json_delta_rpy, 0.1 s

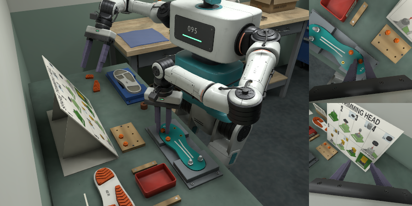R 437 -301 193, 54 19 -82, 34 -94 0, 76. L 349 71 43, 0 0 -100, 57 -82 0, 25. Base. Camera 873 688 702, -51 -65 -55, -78 62 -1

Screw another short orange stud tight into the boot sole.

{"left": {"rotation": {"roll": 0.0, "pitch": 0.0, "yaw": 1.5}, "grip": 0.00}}
